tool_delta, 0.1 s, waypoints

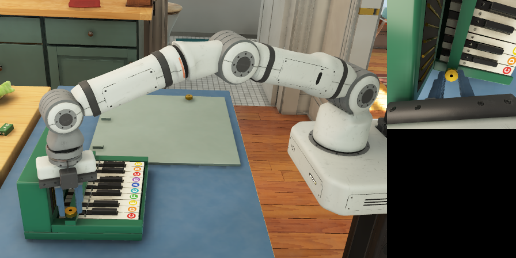R -228 610 773, 0 100 -1, 94 0 35, 24. Camera 1571, 2 47 88, 100 -5 0

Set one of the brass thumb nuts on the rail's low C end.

R501501500500500605476
